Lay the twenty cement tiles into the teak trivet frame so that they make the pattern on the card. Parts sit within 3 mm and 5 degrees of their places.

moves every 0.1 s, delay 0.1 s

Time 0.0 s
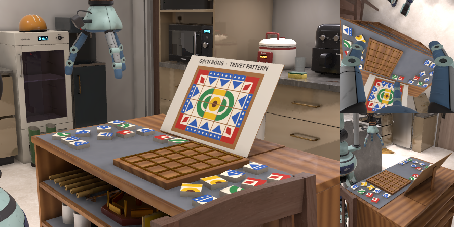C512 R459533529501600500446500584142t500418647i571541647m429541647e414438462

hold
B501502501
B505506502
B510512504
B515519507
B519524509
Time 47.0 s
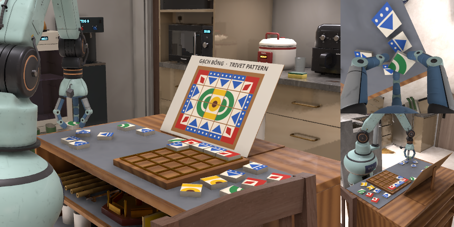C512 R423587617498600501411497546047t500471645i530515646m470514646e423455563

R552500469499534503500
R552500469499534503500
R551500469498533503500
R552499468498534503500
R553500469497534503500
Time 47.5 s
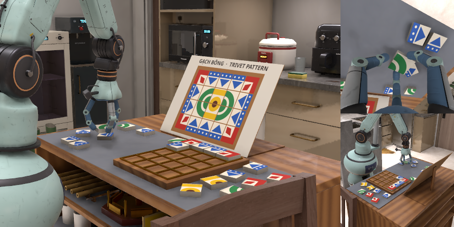C512 R451586601492600503456494589047t500471645i530515646m470514646e436453553

R552500469497533503500
R552500469497533503500
R552500469496533503500
R552500469496533503500
R551501469496533503500
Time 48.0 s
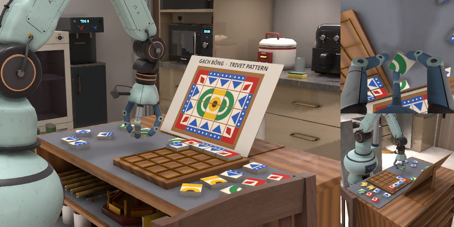C512 R479586584487599505518498598047t500471645i530515646m470514646e449455546

R549500471496532504500
R545500474496528504500
R538500478496523502500
R530501482497519502500
R520500487498514501500
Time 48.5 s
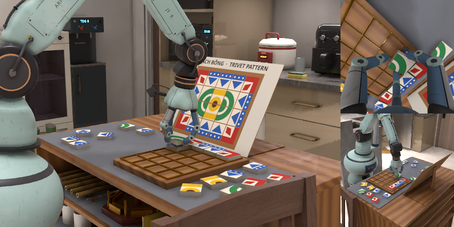C512 R505586570483598506567507574047t500471645i530515646m470514646e462461540

R514500491498509501500
R508500496499504500500
hold
hold
R500499500500500500500
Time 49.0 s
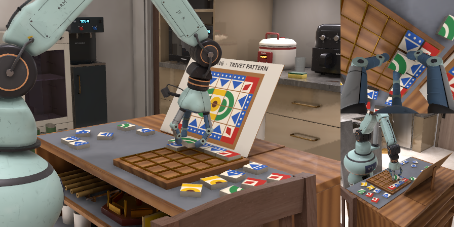C512 R511586566482598507577510563047t500471645i530515646m470514646e466463538

hold
R500500500
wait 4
R500501500
R500508500498499502500
R501514499496498503500
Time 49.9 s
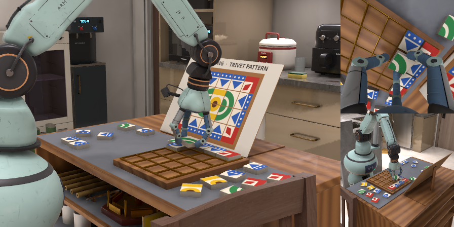C512 R511586566482598507577510563047t500471645i530515646m470514646e466463538

R503512500497498502500
R504505500
R502501499
hold
Ri493499499
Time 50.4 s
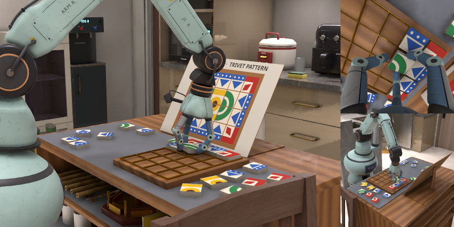C512 R512591565480598502575514565047t500471645i530514646m470514646e470467540

hold
hold
hold
hold
Rt500499500i493499499
Rt500495501i497502500m502502500
